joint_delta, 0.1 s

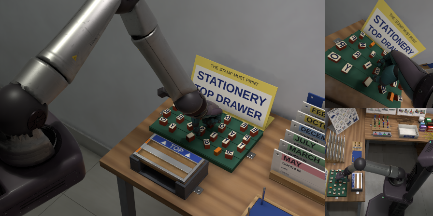R joints -13 69 -24 96 129 35 -131, 592 2 23, 0 0 -100, 95 30 0, 18, tips 15 23 124, 16 70 126, 6 44 74, -10 40 66, -21 39 60. Torso joints 817. Base. Camera -167 -778 1087, 46 59 -67, 77 -63 -3

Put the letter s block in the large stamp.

R501502500498500500500494t500504501i500494500m500500500r500500500l500500501 B500500500
